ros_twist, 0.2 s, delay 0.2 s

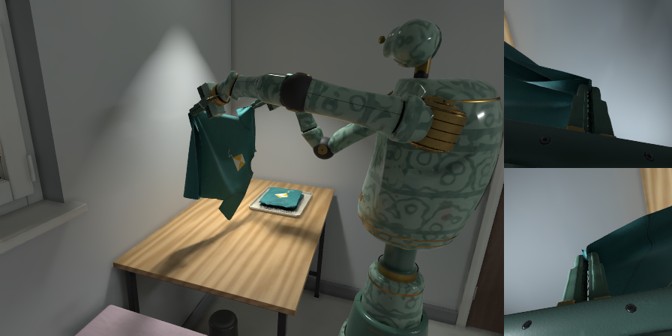R 606 -361 549, 83 -31 -47, -47 7 -88, 4. L 737 -13 557, 83 -30 -46, 43 -17 89, 3. Base. Camera 243 1029 704, 25 -92 -30, -96 -26 2

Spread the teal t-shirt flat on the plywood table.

right_twist: {linear: {x: 0.020, y: 0.009, z: 0.005}, angular: {x: 0.00, y: 0.00, z: 0.02}}
right_gripper: {position: 0.006}
left_twist: {linear: {x: 0.004, y: 0.018, z: -0.010}, angular: {x: 0.00, y: 0.01, z: -0.18}}
left_gripper: {position: 0.000}
cmd_vel: {linear: {x: 0.000, y: 0.000}, angular: {z: 0.00}}
